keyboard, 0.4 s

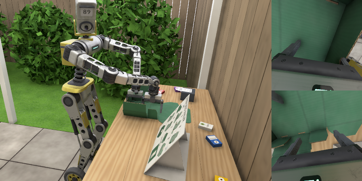R 144 679 1257, 1 100 0, 98 -1 -18, 110. L 25 733 1412, -2 99 -14, -98 0 18, 104. Base. Camera 749, 2 39 92, 100 -5 0

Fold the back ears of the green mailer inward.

R> f4 s1
